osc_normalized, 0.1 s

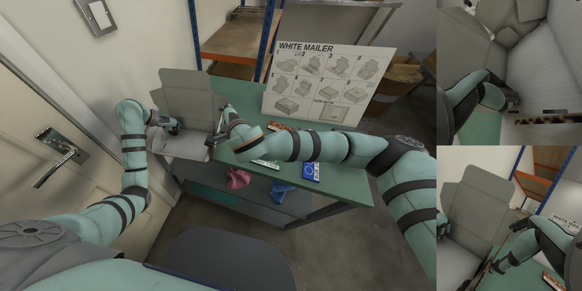R 484 96 146, 36 46 -81, 90 5 43, 81, tips 12 -7 103, 18 88 105, 3 90 105. L 509 308 15, 13 4 -99, -56 83 -4, 0, tips 12 -33 103, 16 -42 104, 4 -44 105. Base. Camera 136 16 501, 57 15 -81, 21 -98 -3

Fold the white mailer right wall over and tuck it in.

[-0.063, 0.028, -0.030, -0.009, 0.120, -0.054, -1.00, 0.000, 0.000, 0.000, 0.000, 0.000, 0.000, 0.000, 0.000, 0.000, 0.000, 0.000, 0.000, 0.000, 0.000, 0.000, 1.00, 0.000, 0.000, 0.000, 0.000, 0.000, 0.000, 0.000, 0.000, 0.000, 0.000, 0.000, 0.000]
